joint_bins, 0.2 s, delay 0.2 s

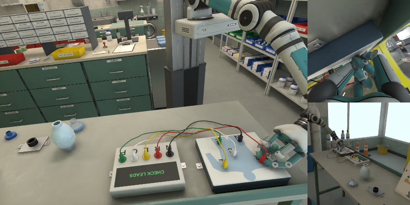R joints 0 96 36 -61 71 126, 724 -202 892, -5 -83 -55, 0 -56 83, 24, tips 0 32 90, 9 4 139, -3 -11 124, 8 -14 107, -14 6 141. Torso joints 877. Base. Camera 933 -630 1381, -79 27 -54, 38 92 -10

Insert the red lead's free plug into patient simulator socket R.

128 122 135 127 127 129 47 128 128 128 128 128 128 128 128 128 128 128 128 128 128 128 128 128 128 128
